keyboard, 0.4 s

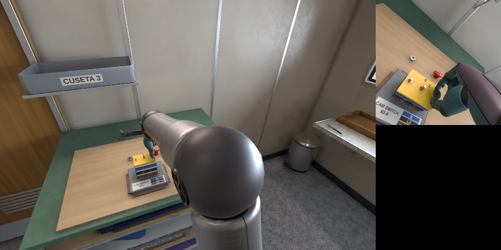R -145 491 544, 2 100 0, -34 1 94, 7, tips 15 31 124, 16 62 125, 7 45 63, -10 42 56, -22 42 51. Base. Camera 625, 0 55 84, 100 0 0

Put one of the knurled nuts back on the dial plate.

> z13 thumb -2 -22 4 index -2 22 4 middle 0 -2 3 ring 0 -2 2 little -1 0 1
